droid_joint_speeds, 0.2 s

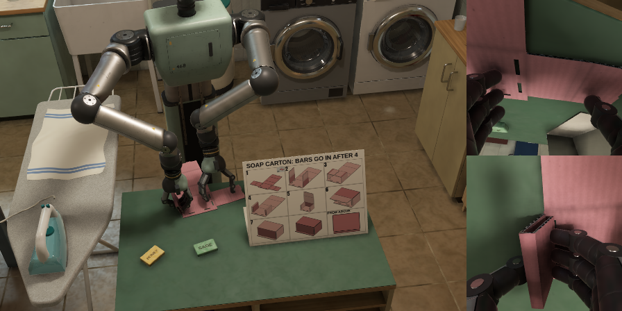R joints 88 35 -118 108 -62 -11 68, 452 -174 25, 2 1 -100, -5 100 1, 9, tips 0 -13 140, 23 14 144, 0 14 143, -23 14 144. L joints 90 -5 -126 108 -68 -39 120, 445 -15 30, 50 0 -87, -7 100 -3, 90, tips 0 54 145, 23 -54 147, 0 -53 147, -23 -53 147. Torso joints 795. Base. Camera 1971 -324 1561, -73 18 -66, 27 96 -4

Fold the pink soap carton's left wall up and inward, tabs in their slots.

[0.01, 0.01, 0.00, 0.00, 0.00, 0.01, -0.01, 1.00, 0.000, 0.008, -0.002, 0.000, -0.014, -0.001, 0.000, -0.013, -0.001, 0.000, -0.008, 0.001, 0.00, 0.00, 0.00, 0.00, 0.00, 0.00, 0.00, 0.28, 0.000, 0.000, 0.000, 0.000, 0.000, 0.000, 0.000, 0.000, 0.000, 0.000, 0.000, 0.000, 0.000, 0.000, 0.000, 0.00]
